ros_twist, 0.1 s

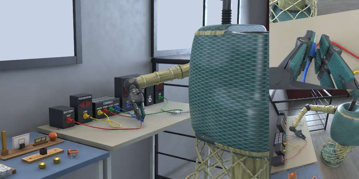R 595 8 65, -69 27 -67, 37 93 0, 14. Base. Camera -850 1317 515, 74 -65 -15, -66 -75 0

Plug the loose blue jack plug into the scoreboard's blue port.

twist: {linear: {x: 0.085, y: 0.007, z: 0.054}, angular: {x: -0.01, y: 0.00, z: -0.70}}
gripper: {position: 0.000}
cmd_vel: {linear: {x: 0.000, y: 0.000}, angular: {z: 0.00}}
